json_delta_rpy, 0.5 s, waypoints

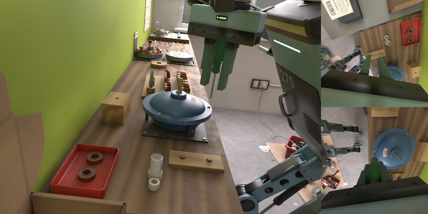R 339 -37 238, -1 0 -100, 97 25 -1, 27. L 399 268 258, 1 -1 -100, 87 -50 1, 22. Base. Camera 484 689 387, 1 -91 -42, -99 -5 9

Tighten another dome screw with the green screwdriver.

{"right": {"position": {"x": 2.0, "y": 0.9, "z": -0.1}, "rotation": {"roll": 0.6, "pitch": -0.7, "yaw": 62.1}, "grip": 0.00}, "left": {"position": {"x": 0.0, "y": -0.1, "z": -0.2}}}
